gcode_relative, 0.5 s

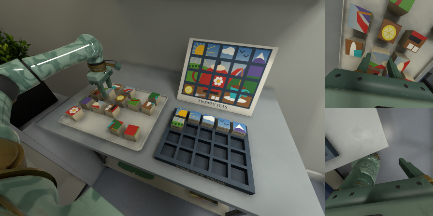R 350 -291 79, 0 0 -100, 0 -100 0, 110. L 486 524 68, 0 0 -100, -96 -29 0, 44. Base. Head 30 45. Camera 193 41 449, 61 35 -71, 50 -87 0

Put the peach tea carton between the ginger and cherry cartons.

T2 G91 G1 X6.0 Y-90.8 Z38.7 A0.1 B0.5 C17.4 S39.6
